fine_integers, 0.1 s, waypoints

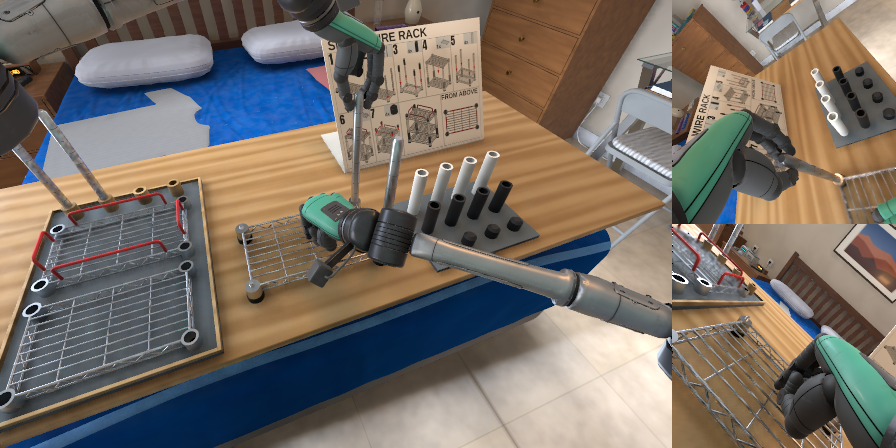R 524 99 233, 28 28 -92, 64 66 40, 0, tips 21 44 80, 17 51 125, 6 44 74, -10 40 66, -22 38 60. L 641 26 444, 0 1 -100, -63 77 1, 11, tips 16 -32 124, 24 -62 126, 6 -55 125, -10 -40 59, -22 -40 53. Base. Head 6 39. Camera 142 8 682, 68 8 -73, 10 -100 -1
52371,9924,23324,11028,27154,5582,0,2122,4405,8041,1670,5080,12530,595,4365,7441,-982,4020,6649,-2227,3844,6016,64063,2590,44399,-10548,29581,167,1084,1551,-3245,12438,2406,-6157,12610,553,-5500,12469,-963,-4048,5904,-2185,-3987,5341,0,0,0,992,6836

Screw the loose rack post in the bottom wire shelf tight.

52351,9659,21766,11144,27271,5200,0,2149,4402,8061,1684,5043,12455,588,4354,7486,-984,4020,6640,-2225,3844,6008,64301,2585,44288,-16235,26969,186,2230,1550,-2738,12388,2417,-6657,12512,553,-6406,12469,-967,-4050,5958,-2135,-3987,5541,25,-43,-2,886,6803
